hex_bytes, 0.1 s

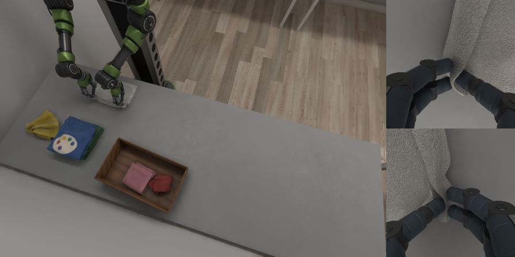R -641 1007 589, -10 94 -32, -36 -33 -87, 0, tips 0 -14 145, 12 4 146, -12 3 147. L -446 1006 532, -9 94 -33, 16 34 93, 0, tips 0 13 143, 12 -5 146, -12 -3 146. Base. Camera 1835, 1 94 34, 100 -1 0

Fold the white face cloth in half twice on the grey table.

7FB7CD7D279681880AFFF8008008008008008008008008007F883D7C688080B805FFF800800800800800800800800800800800800
